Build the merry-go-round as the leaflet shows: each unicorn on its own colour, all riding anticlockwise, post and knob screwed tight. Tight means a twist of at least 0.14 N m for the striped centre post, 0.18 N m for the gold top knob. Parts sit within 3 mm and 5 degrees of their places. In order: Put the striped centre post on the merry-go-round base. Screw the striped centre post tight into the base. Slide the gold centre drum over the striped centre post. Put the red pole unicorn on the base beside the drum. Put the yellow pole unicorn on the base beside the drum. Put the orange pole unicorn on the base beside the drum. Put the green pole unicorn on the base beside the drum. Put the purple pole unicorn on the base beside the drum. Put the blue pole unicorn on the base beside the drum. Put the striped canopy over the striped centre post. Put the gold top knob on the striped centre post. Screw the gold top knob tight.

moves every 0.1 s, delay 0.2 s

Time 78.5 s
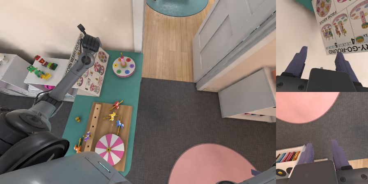C569 R670692205507600503401506514042e584630200 L425644392469569566409500458065e391632287 E535569

B500500575
B500500578
B500500580
B500500581
B500500581
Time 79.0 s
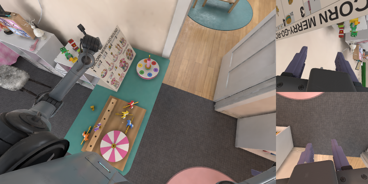C569 R669692206507600502401506514042e584630196 L425644392470569566409500458065e394632289 E535569

B500500580
B500500578
B500500576
B500500573
B500500568
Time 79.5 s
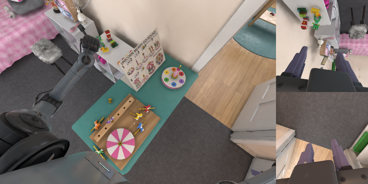C569 R669692206507600502401506514042e585630200 L425644392470569566409500458065e391632287 E535569

B500500562
B500500557
B500500550
B500500543
B500500535
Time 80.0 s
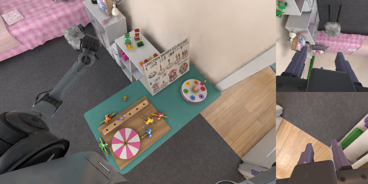C569 R669692206507600502401506514042e585630200 L425644392470569566409500458065e391632287 E535569

B500500528
B500500519
B500500510
hold
hold
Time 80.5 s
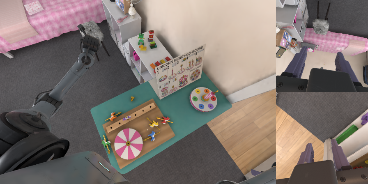C569 R669692205507600502401506514042e584630200 L425644392469569566409500458065e391632287 E535569

R493500504500498500528
R484501510500495499500
R471503517500491499500
R460504524500487498500
R454504527500485498500e460527480
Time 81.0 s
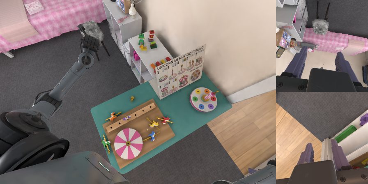C569 R660693211508600503400508504062e578635198 L425644392469569566409500458065e391631287 E535569

R451504529500484498500
R450504529500484498500
R451503531500484498500e464516481
R451503530500484498500
R450504529500484498500
